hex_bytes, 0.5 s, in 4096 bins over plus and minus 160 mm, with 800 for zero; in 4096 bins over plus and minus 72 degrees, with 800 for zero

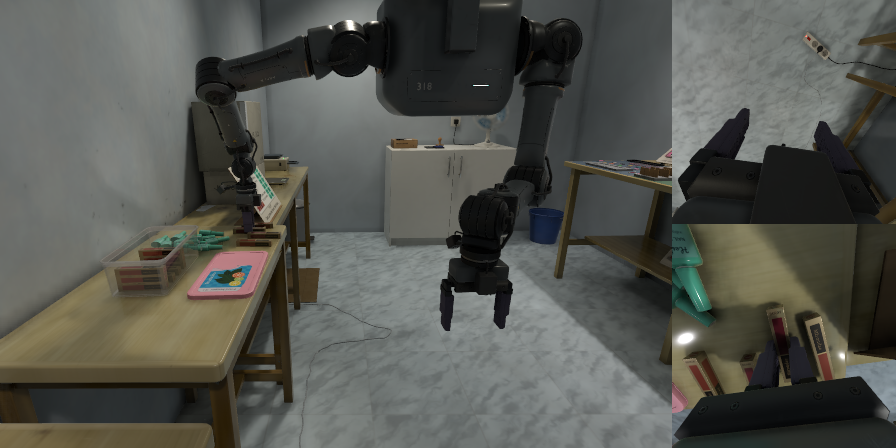R -304 387 1245, 0 100 0, 0 0 100, 19. L 257 394 643, 0 100 0, -100 0 -5, 94. Base. Camera 408, 0 29 96, 100 1 0

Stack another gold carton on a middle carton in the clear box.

7FE7FF734800800800DEE800800800800800800000800800800
